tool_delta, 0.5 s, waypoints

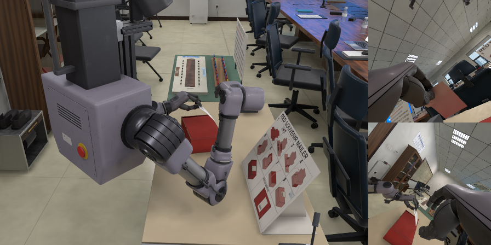R 144 534 1152, -16 82 55, -22 -57 79, 50, tips 15 14 125, 23 79 125, 5 80 126, -14 79 122, -35 80 109. L 75 685 1443, 85 44 30, -41 90 -14, 0, tips 15 -42 123, 21 -52 125, 5 -52 125, -11 -46 120, -28 -49 110. Base. Camera 1664, 1 47 88, 100 -1 0

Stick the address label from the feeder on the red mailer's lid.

R500500500t500500500i500500500m500500500r500500500l500500500 L496545531500504502501t504480490i499517492m500512493r500500500l500499500
